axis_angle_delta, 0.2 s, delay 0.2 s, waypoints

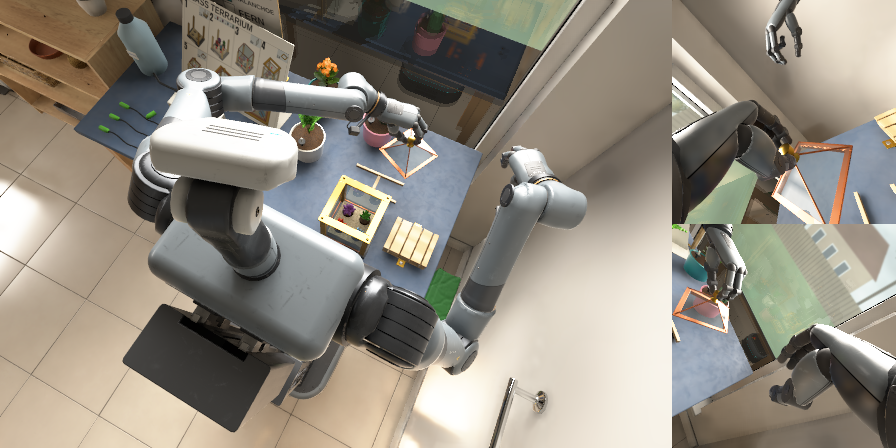R 544 -339 1173, 34 -7 -94, 80 54 24, 36, tips 16 20 123, 26 73 124, 6 74 124, -13 40 67. L 590 -83 1070, 14 -40 -91, -26 87 -42, 14, tips 16 -30 123, 25 -62 124, 6 -60 124, -13 -42 57. Base. Camera -16 -147 1924, 31 14 -94, 47 -88 3

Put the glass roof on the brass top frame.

right position: 0.0 0.1 0.1; rotation: -0.75 -0.58 -0.31 0.1; thumb: 0.0 -0.1 0.0; index: 0.0 0.0 0.0; middle: 0.0 0.0 0.0; ring: 0.0 0.0 0.0
left position: -4.8 0.9 3.5; rotation: -0.02 0.04 -1.00 13.0; gripper: 0.0; thumb: 0.3 -2.7 -1.1; index: -0.1 1.3 -0.5; middle: 0.0 1.2 -0.6; ring: 0.0 0.0 0.0
base: 0.0 0.0 0.0
